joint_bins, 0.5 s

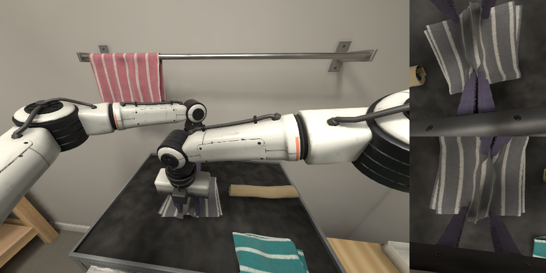R joints 112 -13 -108 80 105 -71 82, 410 143 997, 17 3 -98, 14 -99 0, 44. L joints 104 29 -103 81 103 -87 -121, 530 157 1018, 0 0 -100, -15 99 0, 3. Torso joints 403. Base. Head 15 28. Camera 158 24 1400, 85 23 -47, 26 -97 0

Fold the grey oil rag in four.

130 127 124 128 131 132 127 74 128 128 128 128 128 128 128 7 128 128 128 128 128 128
